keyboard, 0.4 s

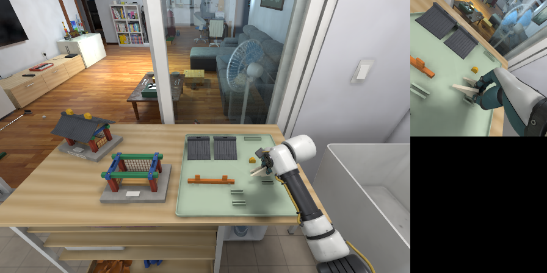R 246 549 515, 0 100 0, -7 0 100, 3, tips 15 38 124, 25 55 125, 7 56 125, -10 40 60, -21 39 54. Base. Camera 630, 0 60 80, 100 -1 0

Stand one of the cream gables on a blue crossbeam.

> a80 r21 i1 q16 l1 x3 ring 0 0 -1 little 0 1 -1
